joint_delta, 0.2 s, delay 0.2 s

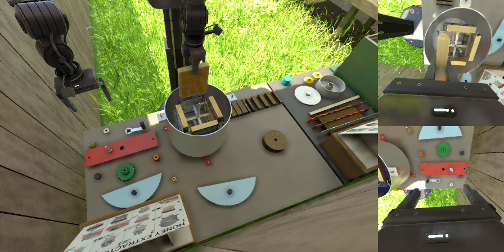R joints 118 59 -130 96 -74 13 111, 487 -366 430, 0 0 -100, 23 -97 0, 110. L joints 112 15 -115 114 -63 14 106, 371 17 421, -4 -1 -100, 99 15 -4, 23. Torso joints 919. Base. Camera 957 -88 945, -52 7 -85, 16 99 -1

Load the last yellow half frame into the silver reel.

R500501500500500500500500 L478495487494509477496477 B500500500
